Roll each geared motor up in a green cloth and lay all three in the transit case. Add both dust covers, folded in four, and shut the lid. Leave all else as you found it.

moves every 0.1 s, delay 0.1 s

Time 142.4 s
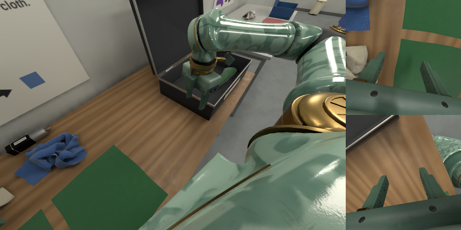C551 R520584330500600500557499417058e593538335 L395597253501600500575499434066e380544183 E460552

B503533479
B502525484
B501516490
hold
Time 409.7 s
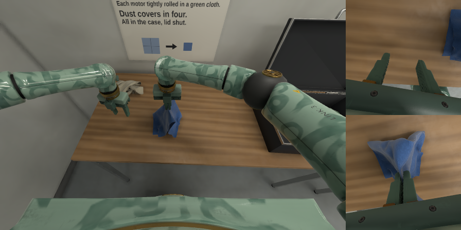C554 R495621345500600500600500500003e555556307 L441624341500600500598500480050e391549292 E500554

R502479498
R504480497
R507481496
R507480496
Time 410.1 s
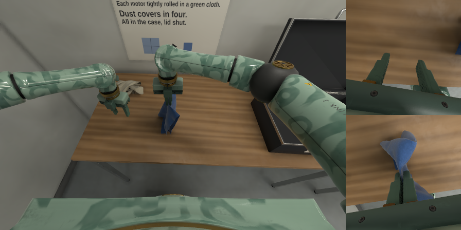C554 R496612345500600500600500500003e558551308 L441624341500600500598500480050e391549292 E500554

R506480496
R506482497
R503489497
hold
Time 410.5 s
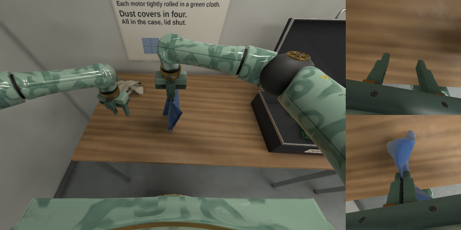C554 R499605344500600500600500500003e562546309 L441624341500600500598500480050e391549292 E500554

R500499499
hold
hold
hold
